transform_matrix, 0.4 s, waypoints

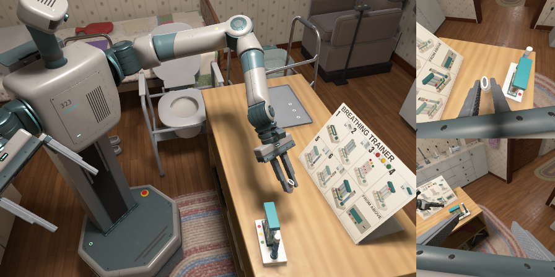R 484 -264 1250, 74 27 -62, 12 -95 -28, 128. L 769 256 940, 61 -21 -77, -32 -95 0, 24. Base. Camera 975 -360 1780, -48 53 -70, 79 61 -7
right matrix: 0.665 0.116 0.737 0.484 -0.134 -0.953 0.270 -0.264 0.734 -0.279 -0.619 1.250; gripper: 0.128
left matrix: 0.728 -0.322 0.605 0.769 -0.247 -0.947 -0.206 0.256 0.640 0.000 -0.769 0.940; gripper: 0.024
base: 0.000 0.000 0.000

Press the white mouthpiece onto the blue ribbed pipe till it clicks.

right matrix: 0.666 0.116 0.737 0.485 -0.134 -0.953 0.271 -0.264 0.734 -0.279 -0.619 1.251
left matrix: 0.583 -0.651 0.486 0.809 -0.499 -0.759 -0.419 0.121 0.641 0.001 -0.767 0.963; gripper: 0.013
